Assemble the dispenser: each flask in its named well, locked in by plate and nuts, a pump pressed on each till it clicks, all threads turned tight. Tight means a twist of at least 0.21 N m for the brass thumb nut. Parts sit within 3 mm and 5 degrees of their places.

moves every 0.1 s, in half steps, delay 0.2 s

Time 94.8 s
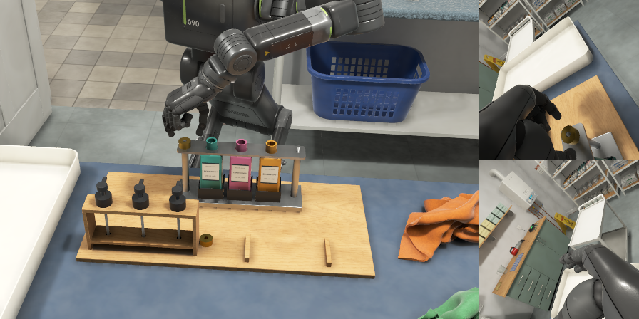C536 R398599570515518403402517488096t515488623i521606624m504606625r487607622l472604602e364626660 L476685532500600500599500513029t515484624i515423625m507456574r490460566l479461560e569625565

L500498502500460500500e499490504
L500496502500460500500e501492504
L500498502500460500500
L500496502500460500500e495488503
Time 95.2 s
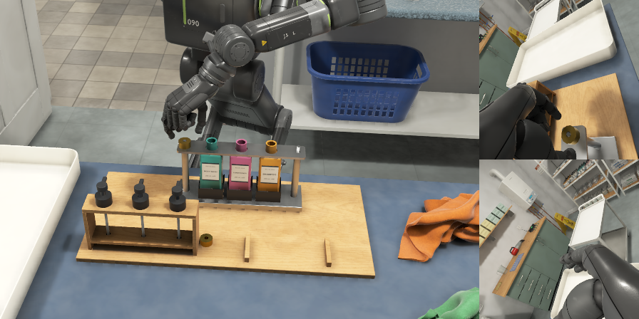C536 R398599570515518403402517488096t515488623i521606624m504606625r487607622l472604602e364626660 L476685531500600500592500540029t515484624i515423625m507456574r490460566l479461560e570622567

L500498502500460500500e491496498
L500498502500460500500
L500498502500460500500
L500498502498460500500
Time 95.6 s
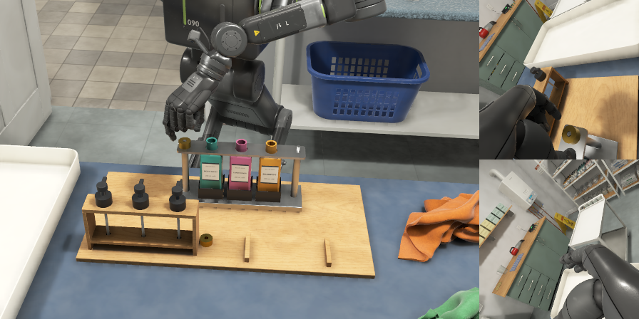C536 R398599570515518403402517488096t515488623i521606624m504606625r487607622l472604602e364626660 L476685531500600500577500564029t515484624i515423625m507456574r490460566l479461560e569620568

L500496502498462500500
L500498502500468500500
L500498502500478500500
L500498502500488500500
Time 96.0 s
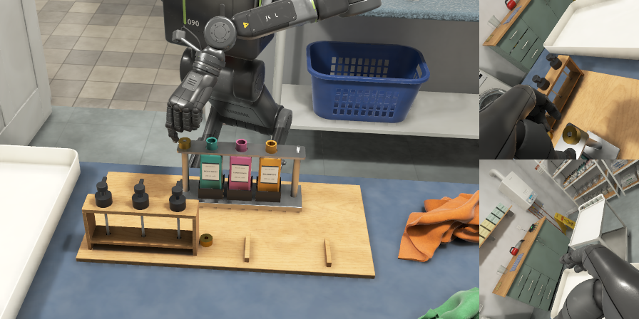C536 R398599570515518403402517488096t515488623i521606624m504606625r487607622l472604602e364626660 L475685531500600499557501582029t515484624i515423625m507456574r490460566l479461560e565617568

hold
hold
L502506501
L500512502
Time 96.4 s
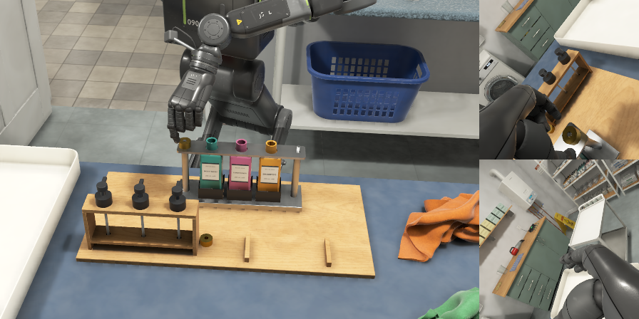C536 R398599570515518403402517488096t515488623i521606624m504606625r487607622l472604602e364626660 L475685531500600500548501588029t515484624i515423625m507456574r490460566l479461560e563616567

L500518502
L500520502502500500500
L502518501
L500514502
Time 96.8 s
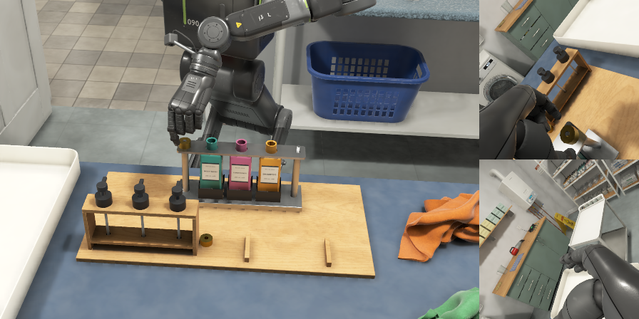C536 R398599570515518403402517488096t515488623i521606624m504606625r487607622l472604602e364626660 L475687531500600500548500588029t515484624i515423625m507456574r490460566l479461560e563617567

L500508502
hold
hold
hold
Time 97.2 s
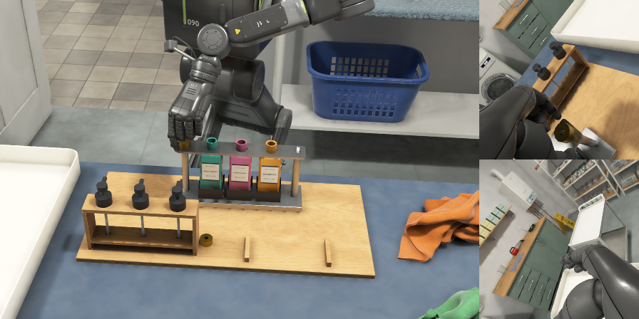C536 R398599570515518403402517488096t515488623i521606624m504606625r487607622l472604602e364626660 L475691531500600500548500588029t515484624i515423625m507456574r490460566l479461560e562618566

L502496501t500495500i500505500
L502496501498500500500t501489499i501510499m500500499r500500499l500499499
Lt500498500i500502500m499500500r500500501
Lt500495499i500505499r499500500
Lt500502500i500498500r500500501
Li500499500
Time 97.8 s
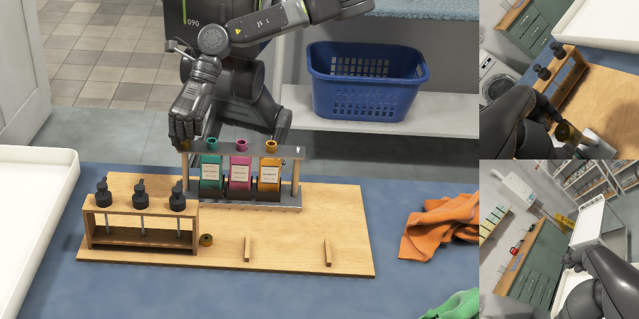C536 R398599570515518403402517488096t515488623i521606624m504606625r487607622l472604602e364626660 L475690531500600500548500588020t515477624i515429625m506457574r490460566l479461559e562618566

Lt500502501l500501501
L500498502t500497501i500503501
hold
Lt500495500i500504500
L500498502t500494500i500506500
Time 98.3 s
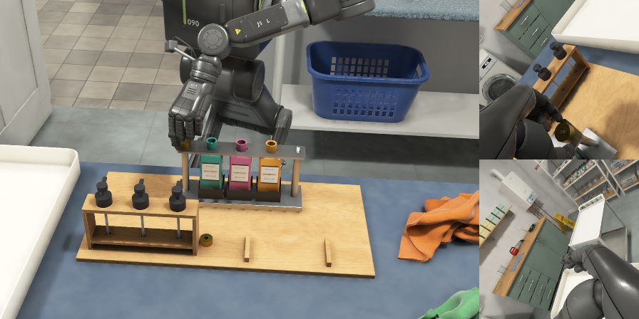C536 R398599570515518403402517488096t515488623i521606624m504606625r487607622l472604602e364626660 L475690531500600500548500588019t515477625i516429626m506457574r490460567l478461560e562618566

Lt500494500i500506500
Lt499500500
Lt500493498i500507498r500500499l500499499
Lt502480493i503519493m501500497r500500497l501499498
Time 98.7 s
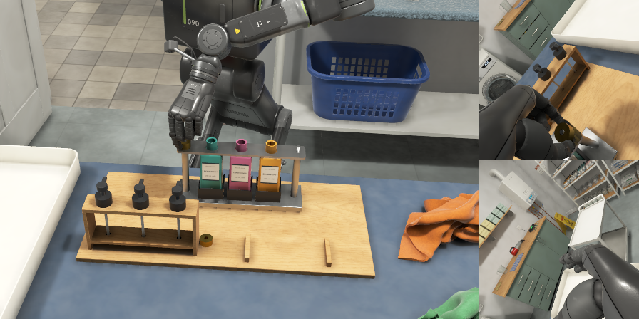C536 R398599570515518403402517488096t515488623i521606624m504606625r487607622l472604602e364626660 L475690531500600500548500588013t515473625i516433626m506457574r490460567l478461560e562618566

Lt504468487i505530487l501500497
Lt503466486i505532486m500500497r500500497l501500497
Lm500500497r500500497
Lm500500497r500500497l501500497
L500496502500508500500i505532485m500500497r500500497
L502496501500520500500t502470488i503529487m500500497r500500497l500500498
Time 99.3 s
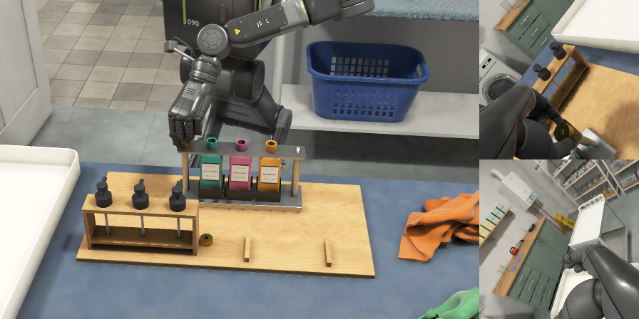C536 R398599570515518403402517488096t515488623i521606624m504606625r487607622l472604602e364626660 L475691531500600500548500588010t516471624i517435625m506456570r490460562l479461556e562618566

L504496499500530500500t504467486i504531485m500500497r500500497l500500498
L504498499500534500500i504531486m500500497l500499498
L504498499500536500500m500500497r500499498l500499498
L504496499500536500500i504530486e517512502
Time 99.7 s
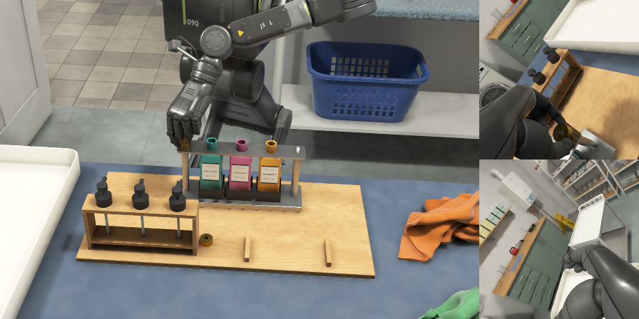C536 R398599570515518403402517488096t515488623i521606624m504606625r487607622l472604602e364626660 L475691532500600500560500580009t517470624i518437625m506456566r491460559l479461553e565621566

L504496499500536500500
L504498499498536500500t498468486m500499499r499499499l500499499
L504496499498536500500
L504496499500536500500
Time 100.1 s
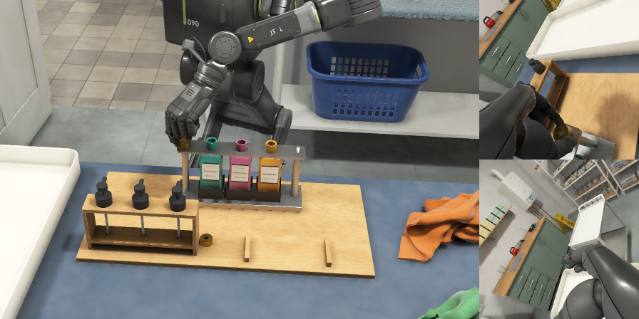C536 R398599570515518403402517488096t515488623i521606624m504606625r487607622l472604602e364626660 L475691532501600500578500563008t521469624i515436625m506456564r491459557l479460552e568623566

L504498499500536500500t494470487i506531486r500498499e507518496
L504496499500536502500
L504496499500530502500t490471487
L504496499500522500500
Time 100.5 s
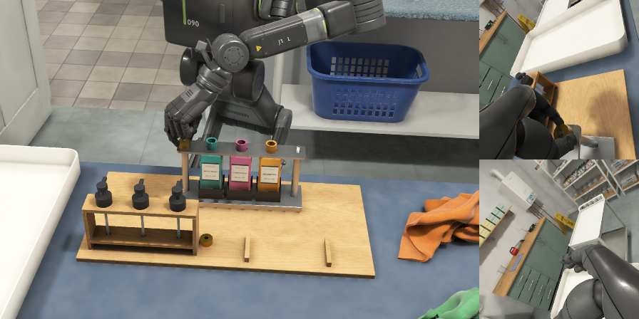C536 R398599570515518403402517488096t515488623i521606624m504606625r487607622l472604602e364626660 L475691532501600500590500544007t524468624i515436625m507455563r490458556l478459551e570626565

L505498497498516499500t489474488i506532484
L509500494500512500500t499483492i504522489
L508498492500512500500
L508498490500512500500t495511505i498493503m500501511r500503510l501502509
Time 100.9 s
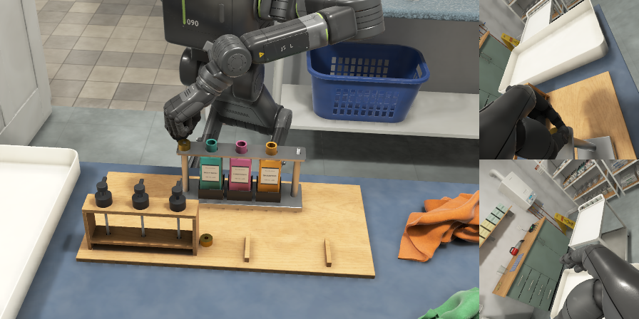C536 R398599570515517403402517488096t515488623i521606624m504606625r487607622l472604602e364626660 L474690533500600499596500527000t519454619i517446622m507455563r490457556l478459551e570630564

L506500492500516500500t495507505i499497503
L506500492500524500500t495505504
L506502492498530500500t496499501i499501501l500500502
L506502490498534500500t496497500i500504500
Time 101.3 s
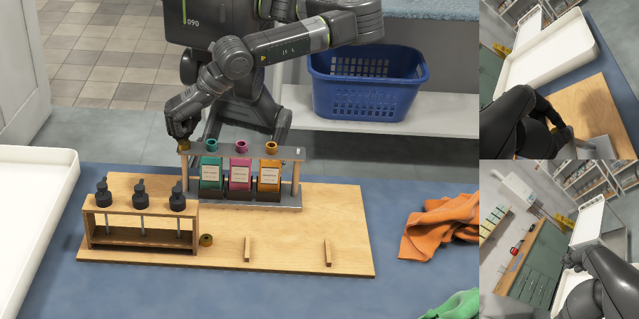C536 R398599570515518403402517488096t515488623i521606624m504606625r487607622l472604602e364626660 L474690533500600500598500519000t519459623i517444624m507457571r490460563l479461558e570632564

L506502490500534500500e487518491
L504502491500536498500t496489496i502513495m500500499r500499499l500500499e481512490
L504502491500536498500t498477489i505525488m500500497r500500497l500500497
L504502491500534500500t499470483i506532481
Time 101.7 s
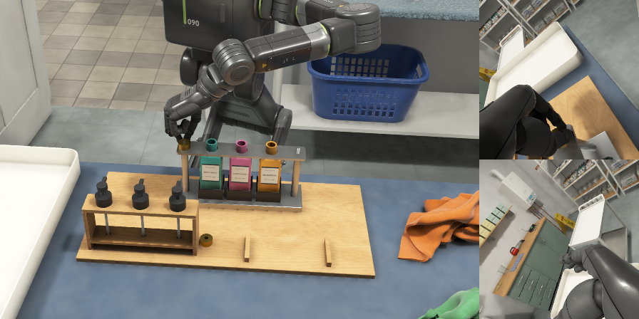C536 R398599570515517403402517488096t515488623i521606624m504606625r487607622l472604602e364626660 L475690533500600500600500493000t520458625i516443626m507456574r490460566l479461560e567637561

L506500490500534500500t499477486i506529483m500500497r500500497l501500497
L506500492498534500500m500500497r500500497l501499498
L506500492498528500500t497479488i506529483m500500497l501499498
Lm500500497r500500497l500500498
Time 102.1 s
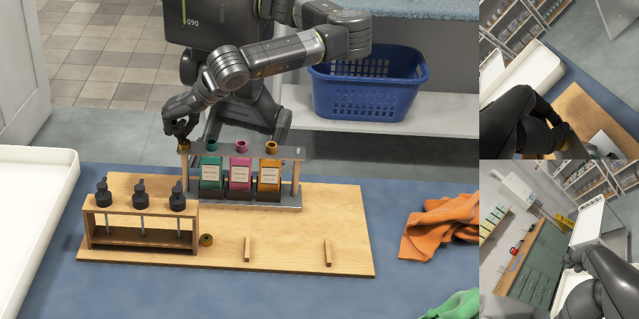C536 R398599570515518403402517488096t515488623i521606624m504606625r487607622l472604602e364626660 L474690532500600500595500469000t523449620i517447625m507456570r490460562l479461556e563640559

Lm500500497l500500498
Lm500500497r500499497l500500498
Lm500500497l500499498
Lm500500497r500499498l500499498
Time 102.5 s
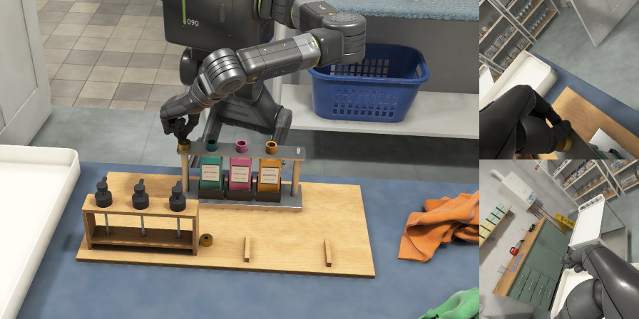C536 R398599570515518403402517488096t515488623i521606624m504606625r487607622l472604602e364626660 L474690533500600500592500460000t525448620i517447625m507456567r490460559l479460554e561641559

Lm500499498r500499498
L504500499500500500500m500499498l500499499
Lr499499499l500499499
Lt495481488i505528484r499498499
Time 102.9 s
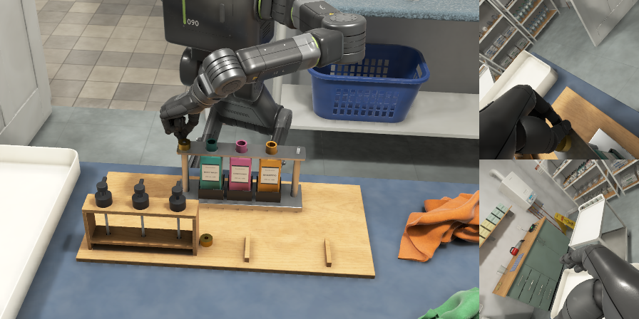C536 R398599570515518403402517488096t515488623i521606624m504606625r487607622l472604602e364626660 L474690533500600500592500460000t525448620i517447625m507456564r490459557l478459552e561641559

Lt495482487
Lt496482487i505527484
Lt495484489i504526486
L504492493t494491494i502518492m500499498r500499498l500499498
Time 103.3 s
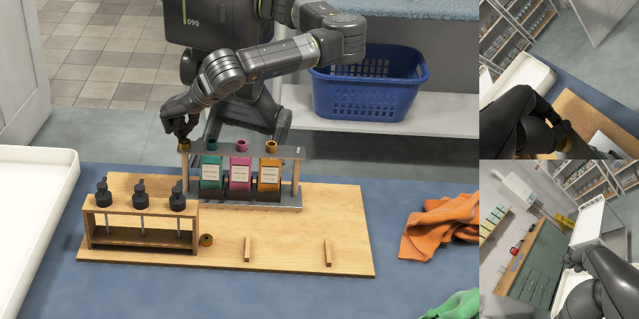C536 R398599570515518403402517488096t515488623i521606624m504606625r487607622l472604602e364626660 L474691533500600500591500459000t526448619i517448625m507455562r490457556l478458551e561641559

L504486493t493499498i500509497m500499497
L505480495t491516503i496493502m500501500r500500499l500501500
L503476497t491511503m500502514r500503512l501504510
L505476497t493511503i498496501
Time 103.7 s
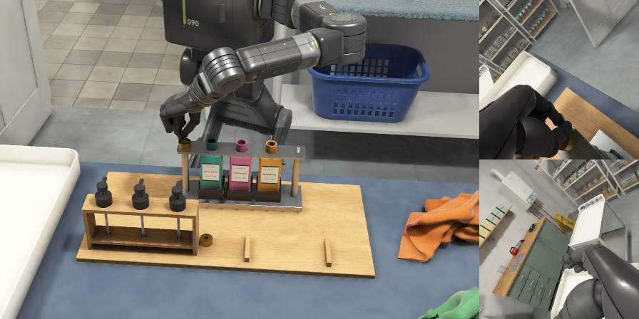C536 R398599570515518403402517488096t515488623i521606624m504606625r487607622l472604602e364626660 L474689533500600500591500460000t525451619i518446626m507454560r490456554l478457549e561641559

L502480500t497505502i499500501r500502510
L500486502
Lt499502501
Lt499504500i500504499
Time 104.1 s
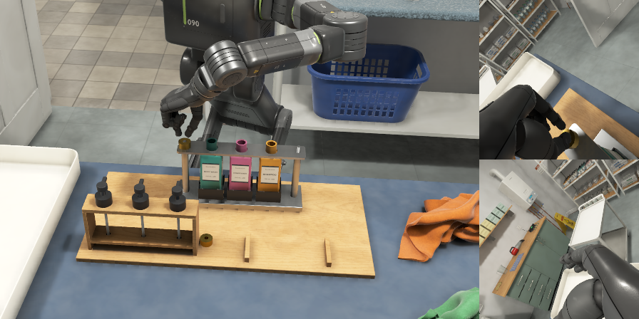C536 R398599569515518403402517488096t515488623i521606624m504606625r487607622l472604602e364626660 L475685532500600500592500460000t517463623i515441627m507456574r490460566l478461559e561639559

Lt500491496i503519493m500500498r500500498l501499499
Lt502478491i506530486m500500497r500500497l501500497
Lt503471487i506532482m500500497r500500497l501500497
Lt503478490i505523487m500500497r500500497l501500497
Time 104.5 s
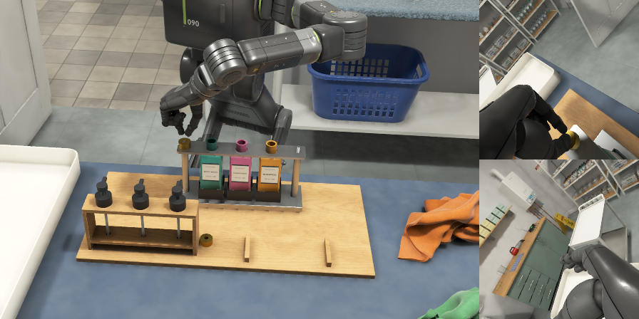C536 R398599570515518403402517488096t515488623i521606624m504606625r487607622l472604602e364626660 L475685532500600500592500460000t516462622i517452624m507456574r490460565l479461559e561639559

Lt502487495i503515493m500500497r500500497l501499497
Lt501494497i502509496m500500497l500500498
L500498502500496500500t501500499i501502499m500500499r500500499
L500498502500488500500t500513501i499485502m500500503r500500502l500500502
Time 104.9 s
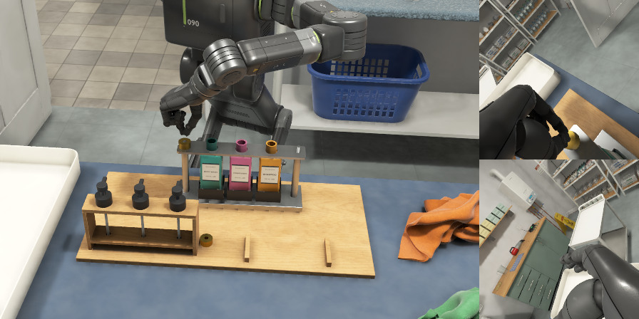C536 R398599570515518403402517488096t515488623i521606624m504606625r487607622l472604602e364626660 L475685532500600500592500460000t516461622i517452624m507456570r490460561l479460555e561639559

L502496501500478500500t499523502i497471503m499500505l500500503
L502496501500470500500t499523502i497470502
L502496500500464500500t499514501i498482500r500500502e526484512
L502498500499462502500m500500501r500500502l500500502
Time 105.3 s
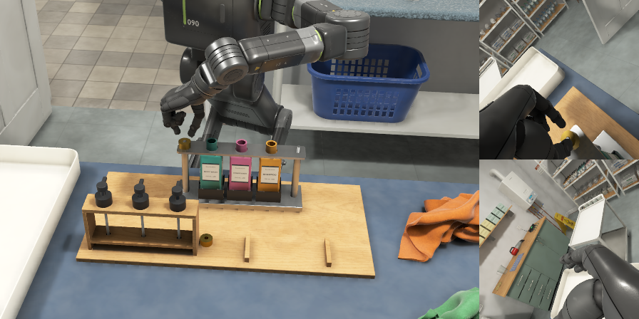C536 R398599570515518403402517488096t515488623i521606624m504606625r487607622l472604602e364626660 L475685532500600500595500470017t516477623i516432627m506456573r490460563l479461557e563638560

L502498500499460502500r500500502
L502498501500460500500i500500499r500500502l500500502
L502496501500460500500t500499500i500501499e516474513
L500498502500460500500
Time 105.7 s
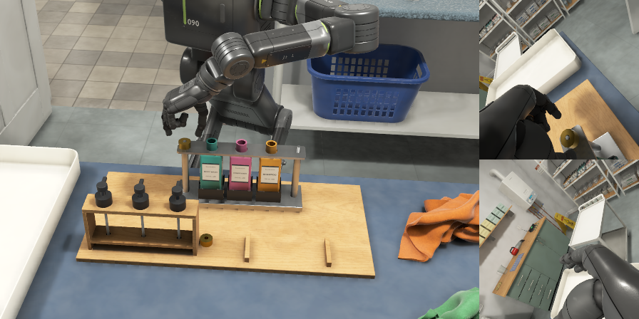C536 R398599570515518403402517488096t515488623i521606624m504606625r487607622l472604602e364626660 L475685532500600500600500497032t515486624i515421626m506456574r490460565l479461559e568636562

L500498500500460500500
L502498500500460500500
L502496500500460500500t500499501i500501500
L500496502500462500500e499468511
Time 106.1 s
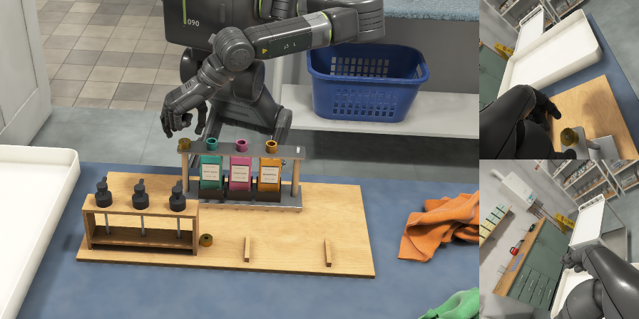C536 R398599570515518403402517488096t515488623i521606624m504606625r487607622l472604602e364626660 L475685531500600500597500525031t515485624i515422625m506456574r490460566l478461559e570630564

L500496502500462500500
L500498502498460500500
L502498501498460500500
L502498501500460500500
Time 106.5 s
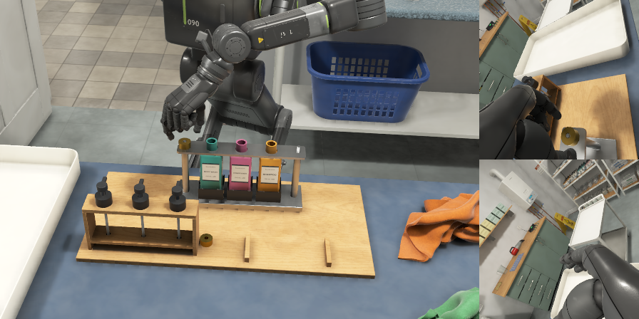C536 R398599570515518403402517488096t515488623i521606624m504606625r487607622l472604602e364626660 L475685531500600500586500550030t515484625i515423625m506456574r490460566l478461560e570625566

L502496500500460500500e481472505
L500496500500460500500
L500498502500462500500
L500498502500464500500
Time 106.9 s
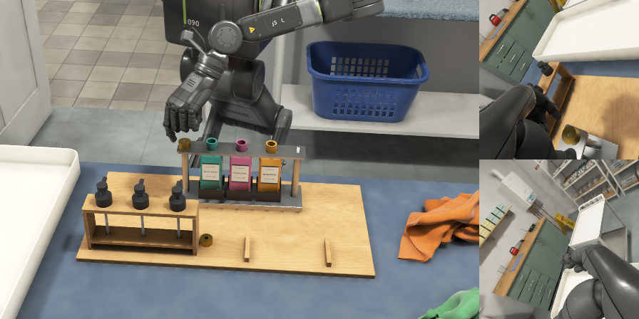C536 R398599570515518403402517488096t515488623i521606624m504606625r487607622l472604602e364626660 L475685531500600500566500575030t515484625i515423625m506456574r490460566l478461560e567618567

L502498501500470500500
L502498501500478500500
L502498501500488500500
hold
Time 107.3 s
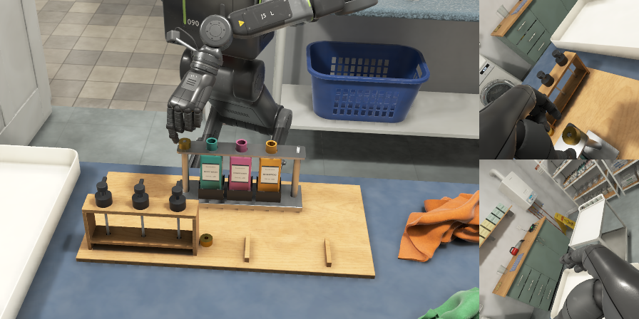C536 R398599570515518403402517488096t515488623i521606624m504606625r487607622l472604602e364626660 L475685531500600500549500587030t515484625i515423625m506456574r490460566l478461560e563616567

hold
L500504502
L500512502
L500518502e502518491
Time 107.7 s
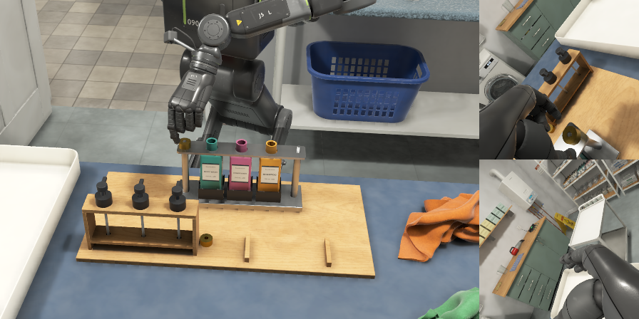C536 R398599570515518403402517488096t515488623i521606624m504606625r487607622l472604602e364626660 L475685531500600500547500588030t515484625i515423625m506456574r490460566l478461560e563616567

L500520502e501524489
L502518500e500518492
L502514501e499512494
L500506502500500500500
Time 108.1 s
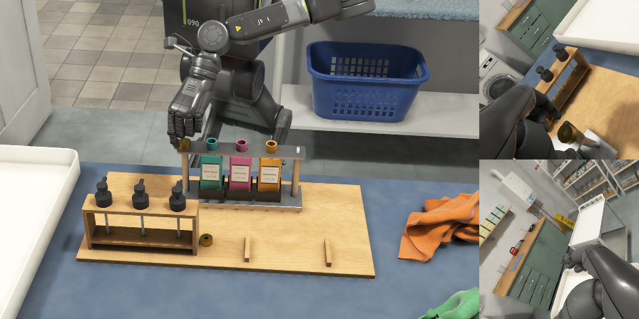C536 R398599570515518403402517488096t515488623i521606624m504606625r487607622l472604602e364626660 L475689531500600500547500588030t515484625i515423625m506456574r490460566l478461560e563619566

hold
hold
hold
L502498501t500495500i500505500
Lt501489498i501511498m500500499r500499499l500500499
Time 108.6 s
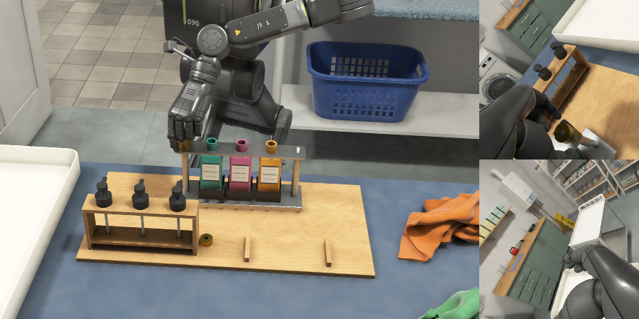C536 R398599570515518403402517488096t515488623i521606624m504606625r487607622l472604602e364626660 L475691531500600500547500588030t515484625i515423625m506456574r490460566l478461560e562620565

Lt500498500i500502500m500500501r500499500l501500500
Lt500495499i500505499m501500500
Lt501484497i502515497m500500498r500500498l500500498
Lt500497500i500504500m500500499r500501500l500501500
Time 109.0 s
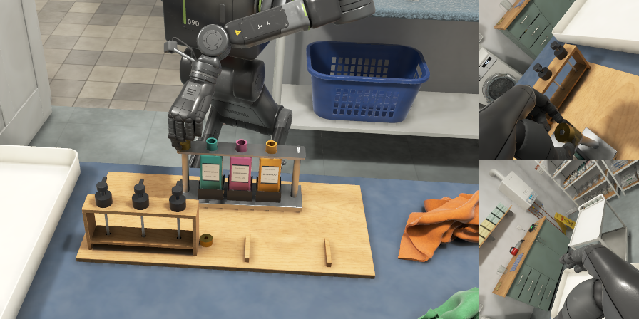C536 R398599570515518403402517488096t515488623i521606624m504606625r487607622l472604602e364626660 L475691531500600500547500588021t516478624i515428625m506456574r490459566l479461559e563620565

Lt499505501i499495501m500500501r500500501l500500501
L503498503t500493499i500507499m500500501r500500501l500500501
L503500503t502478493i503521493m500500497r500500497l500499498
Lt503467487i505531487r500500497l501500497
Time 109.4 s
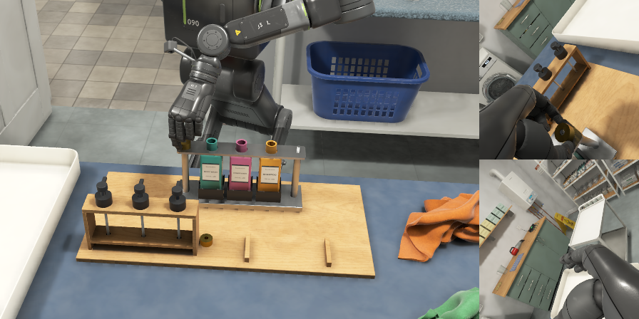C536 R398599570515518403402517488096t515488623i521606624m504606625r487607622l472604602e364626660 L475691531500600500547500588017t515476624i516431625m506456574r490460566l479461559e563620565

Lt501478492i503523492r500500497l501499497
Lt501477492i504524491m500500497r500500497l501499498
Lt501474491i505527490m500500497l500500498
L500498502500508500500t501471488i505530487m500500497r500500497l500500498
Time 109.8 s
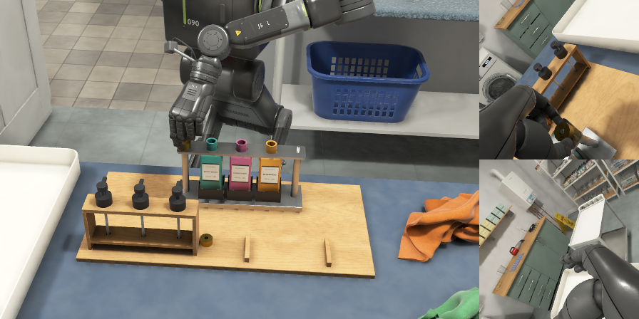C536 R398599570515518403402517488096t515488623i521606624m504606625r487607622l472604602e364626660 L475691531500600500547500588010t516470623i515434624m506456570r490460562l479460556e563620565

L500498502500522500500t502471488m500500497r500500497l500500498
L502498501500530500500t503470488i500529487m500500497l500499498
L504498499500534500500m500500497r500499497l500499498
L506498499500536500500
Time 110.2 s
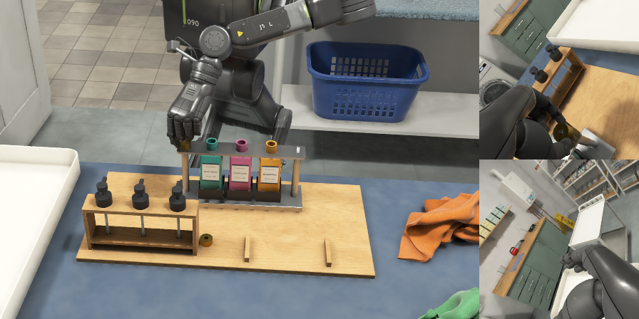C536 R398599570515518403402517488096t515488623i521606624m504606625r487607622l472604602e364626660 L475691531500600500555500584009t516470623i519436624m506456566r491460559l479460554e564621565

L506498499500536500500m500499498l500499498
L506498499500536500500r499499499
L506498499500536500500e517512502
L504498499500536500500
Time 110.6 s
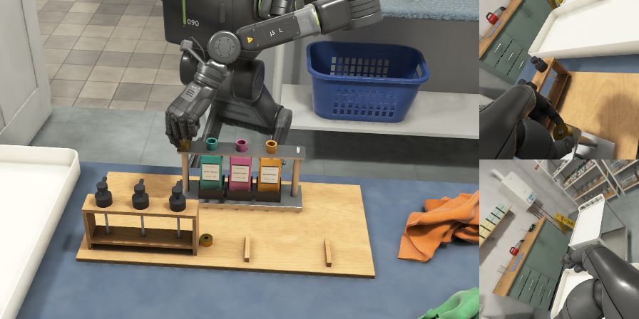C536 R398599570515518403402517488096t515488623i521606624m504606625r487607622l472604602e364626660 L475691531500600500574499568009t520469624i515436624m507456563r491459557l478459552e568624565

L504498499500534500500t495472488r500498499
L504498499500536502500
L504498499499536502500
L504498501498532500500t492472488i506531486
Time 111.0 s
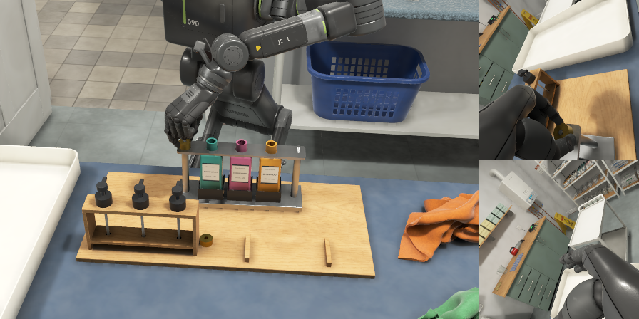C536 R398599570515518403402517488096t515488623i521606624m504606625r487607622l472604602e364626660 L475691531501600500588499548008t523468623i515435625m507455563r490458556l478458551e570627565

L504498501500522500500t490473488
L502498501500516500500
L502498501500514500500
L503498503500514500500t489473488e500506498
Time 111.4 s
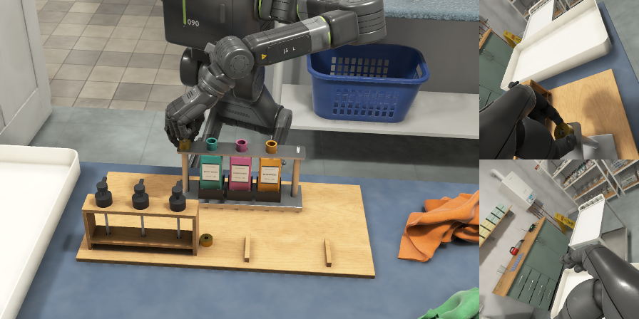C536 R398599569515518403402517488096t515488623i521606624m504606625r487607622l472604602e364626660 L475691531500600500595500531008t524468623i515435625m507455563r490457556l478458551e571631564

L502498501500514500500
L502498501500514500500
L505498495500512500500
L504498493500510500500
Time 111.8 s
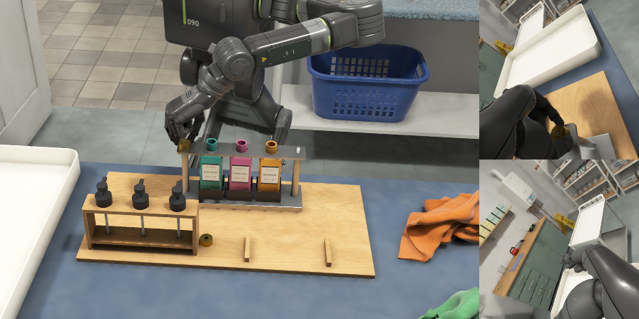C536 R398599570515517403402517488096t515488623i521606624m504606625r487607622l472604602e364626660 L475691532500600500598500521006t517467623i516438624m507455563r490457556l478458551e571633563

L504498491498510500500
L504498491498512500500
L506498490500512500500
L504498491500516500500t494475489
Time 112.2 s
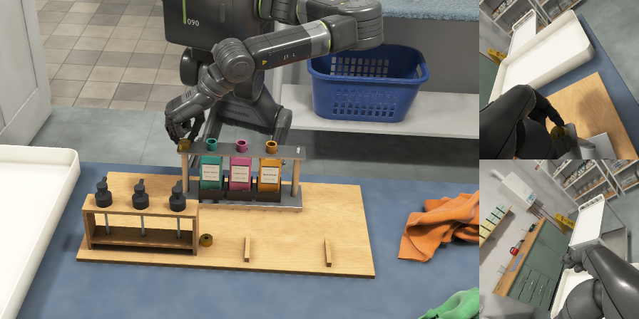C536 R398599570515518403402517488096t515488623i521606624m504606625r487607622l472604602e364626660 L475691532500600500599500514005t518467623i515438624m507455563r490457556l478458551e570634563

L504498491498524500500
L504498491498532500500e485514491
L503498489498534500500t498474489i504521490e481512490
L498498492500536500500t505477490i503513494e477512489
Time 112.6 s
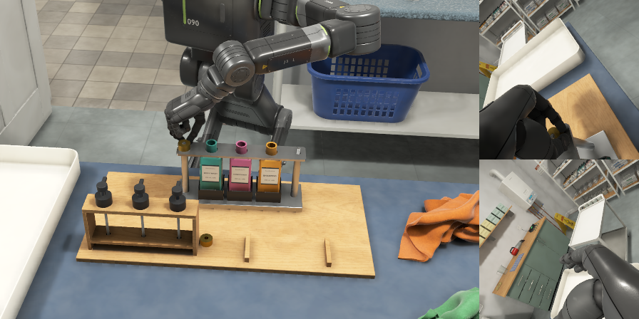C536 R398599570515518403402517488096t515488623i521606624m504606625r487607622l472604602e364626660 L476691532500600500600500500000t514461621i518452619m507455563r490457556l478458551e569637562

L496498493500536500500t501508503i497485506m500501511r500503510l501503509e477514489
L494498493498536500500i498490506e472512488
L494498493498536500500i498490506
L496498493500528500500i498493504r500500503
